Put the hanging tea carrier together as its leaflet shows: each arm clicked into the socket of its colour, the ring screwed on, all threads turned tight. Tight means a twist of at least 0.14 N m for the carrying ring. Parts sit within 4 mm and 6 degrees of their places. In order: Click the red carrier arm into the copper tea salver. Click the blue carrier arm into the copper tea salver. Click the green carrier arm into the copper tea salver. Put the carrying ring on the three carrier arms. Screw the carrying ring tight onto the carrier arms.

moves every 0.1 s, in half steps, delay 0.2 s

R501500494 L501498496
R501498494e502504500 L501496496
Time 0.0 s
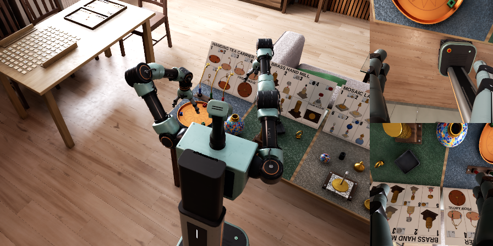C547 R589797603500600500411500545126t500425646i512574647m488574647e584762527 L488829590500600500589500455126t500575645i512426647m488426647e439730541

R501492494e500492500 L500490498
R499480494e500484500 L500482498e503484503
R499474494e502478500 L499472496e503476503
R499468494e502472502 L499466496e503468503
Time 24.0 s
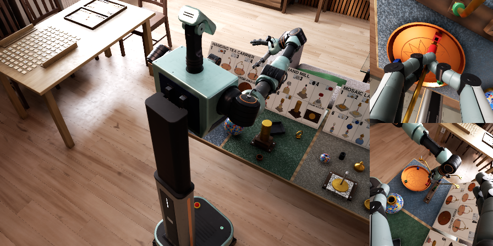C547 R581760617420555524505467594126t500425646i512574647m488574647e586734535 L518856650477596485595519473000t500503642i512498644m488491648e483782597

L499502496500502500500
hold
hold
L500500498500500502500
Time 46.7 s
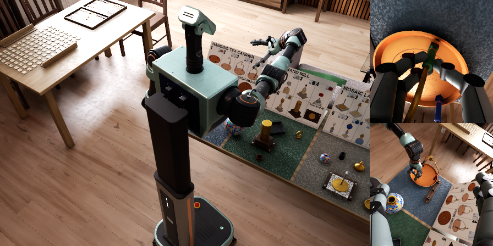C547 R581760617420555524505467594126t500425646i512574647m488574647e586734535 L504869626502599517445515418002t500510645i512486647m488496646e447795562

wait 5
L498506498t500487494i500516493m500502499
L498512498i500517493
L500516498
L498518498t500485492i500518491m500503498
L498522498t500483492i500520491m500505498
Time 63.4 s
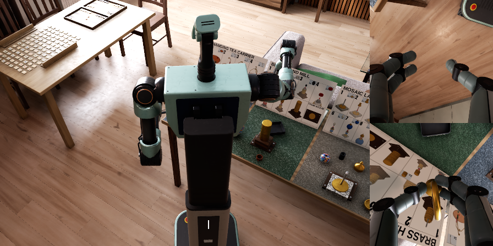C547 R625816629499600499400499494013t500485644i512513645m488518646e607767551 L445840565489599513522515404044t500531646i512470647m488470647e451795478

R498498498500500498500
R498498498
B500500501
B498504508
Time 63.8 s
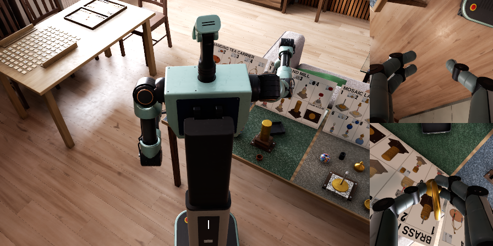C547 R625815630500600500400500491013t500485644i512513645m488518646e605766553 L445840564489599513523515404044t500531646i512470647m488470647e451795478

B495511520
B492519534
B488525547
B485530557
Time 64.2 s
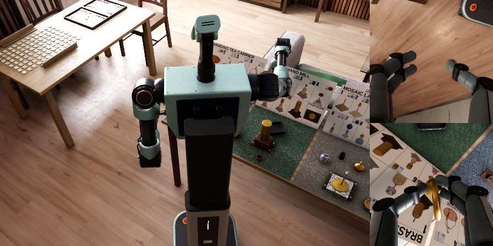C547 R617816634499600500401499487013t500485644i512513645m488518646e601766555 L440840561488599512527515405044t500531646i512470647m488470647e449795476

B483535565
B482537570
B481538573
B481537572
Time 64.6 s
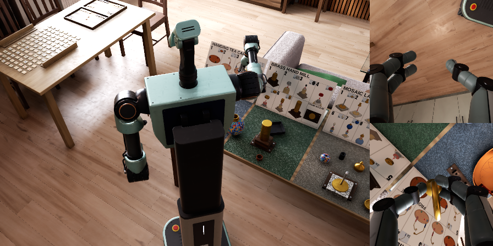C547 R572815642500600500405500469013t500485644i512513645m488518646e575766562 L411840538486599510543515411044t500531646i512470647m488470647e437795458

B482535568
B484532562
B487527551
B490521539
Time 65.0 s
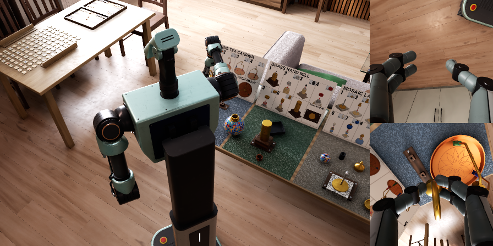C547 R521815642500600500413500450013t500485644i512513645m488518646e540766564 L386840506485599507561515422044t500531646i512470647m488470647e429795433

B494514527
B498506513
hold
hold
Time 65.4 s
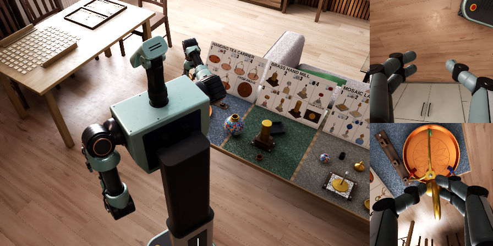C547 R496815637501600500419501441013t500485644i512513645m488518646e520766562 L376840488484599506569515429044t500531646i512470647m488470647e426795418

hold
Rt500531482m500468483
hold
hold
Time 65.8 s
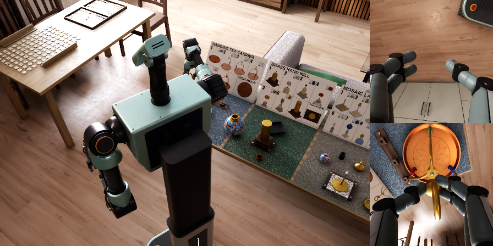C547 R497816639500600499419500441013t500485644i512513645m488518646e519766562 L377840489484599505569515429044t500531646i512470647m488470647e426795418

hold
hold
hold
R504498499501500506500
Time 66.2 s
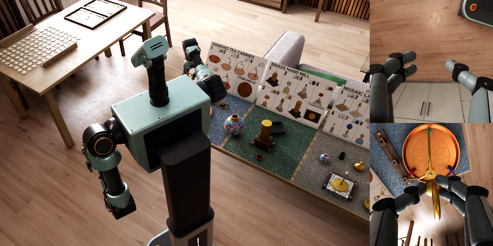C547 R496815638500600500419500441013t500485644i512513645m488517646e520766562 L376840488484599505569515429044t500531646i512470647m488470647e426795418

R507496497502500511500
R509494496501500513500
R509494496499500512500
R505496497500502508500
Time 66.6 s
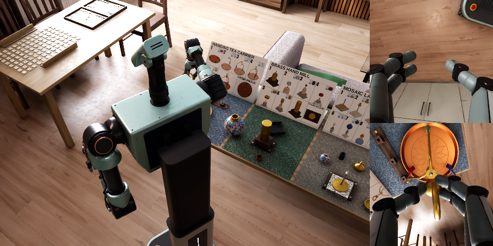C547 R497815638495600500419496441013t500485644i512513645m488517646e522766562 L376840489484599505569515429044t500531646i512470647m488470647e426795418

hold
hold
hold
hold
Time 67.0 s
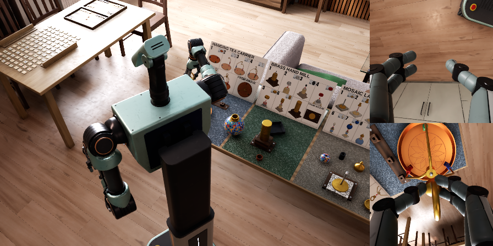C547 R498815638490600500419492442013t500485644i512513645m488517646e525767562 L376840489484599505569515429044t500531646i512470647m488470647e426795418

R501496496
hold
R503496495
hold
hold
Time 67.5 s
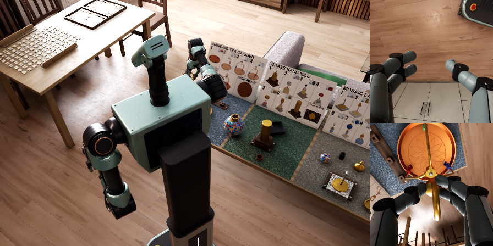C547 R498815638490600500419492442013t500485644i512513645m488517646e525767562 L376840489484599505569515429044t500531646i512470647m488470647e426795418

hold
R497516497498500498500
R496534499497502497500
R494536499497504497500
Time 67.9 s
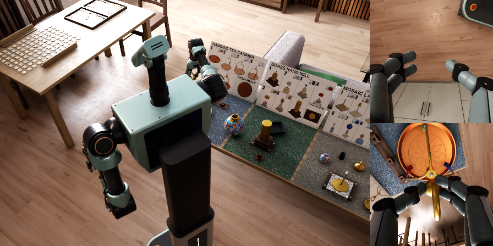C547 R498815638490600500419492442013t500485644i512513645m488517646e526767561 L376840489484599505569515429044t500531646i512470647m488470647e426795418

R496532499497504495500
R498524498
R501516496
R501512496
